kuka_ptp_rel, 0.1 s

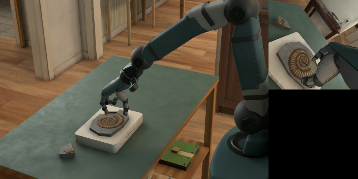R joints -1 5 124 17 -7, 525 17 78, -5 -7 -100, 99 10 -6, 36, tips 16 11 124, 16 81 126, 6 44 74. Torso joints 472. Base. Camera -98 1212 882, 37 -80 -47, -91 -41 -2

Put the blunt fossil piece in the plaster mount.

PTP_REL {A1 -2.68, A2 1.86, A3 -2.01, A4 -0.42, A5 -1.15}
GRIP(32.6)
SET_thumb({thumb_x 0.0, thumb_y -1.8, thumb_z 0.0})
SET_index({index_x 0.2, index_y 1.8, index_z 0.0})
SET_middle({middle_x 0.0, middle_y 0.2, middle_z 1.7})
